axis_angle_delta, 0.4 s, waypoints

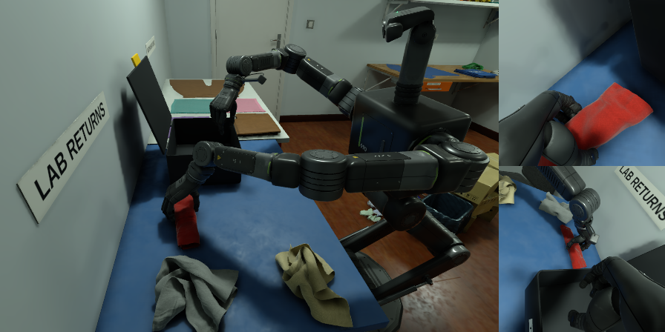R 545 -218 195, -1 0 -100, 64 77 0, 24, tips 15 20 124, 15 74 125, 6 44 74, -10 40 66, -21 39 60. L 699 2 21, -11 0 -99, -99 0 11, 53, tips 16 -13 125, 21 -82 125, 4 -81 126, -12 -80 122, -28 -77 109. Base. Camera 643 629 577, -19 -82 -53, -98 19 5

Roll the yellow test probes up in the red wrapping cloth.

right position: 0.0 0.0 0.0; gripper: 2.4; thumb: 0.0 0.0 0.0; index: 0.0 -0.1 0.0; middle: 0.0 0.0 0.0; ring: 0.0 0.0 0.0; little: 0.1 0.0 0.0
left position: 1.4 0.0 -0.3; rotation: -0.02 -1.00 -0.02 4.7; gripper: 3.8; thumb: 0.0 -2.2 -0.4; index: 0.0 1.1 -0.1; middle: 0.0 0.8 -0.1; ring: 0.0 0.3 0.0; little: 0.0 0.0 0.0
base: 0.0 0.0 0.0
